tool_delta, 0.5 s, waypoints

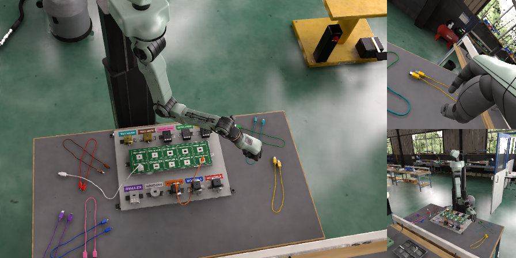R 433 1784 847, 18 97 -15, 94 -22 -26, 15, tips 20 32 149, 21 81 151, 8 52 90, -14 48 80. Base. Camera 2754, 7 87 48, 100 -8 0

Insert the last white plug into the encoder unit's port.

R363469511508512567499t500500500i500499500m500500500r500501500 B500500500
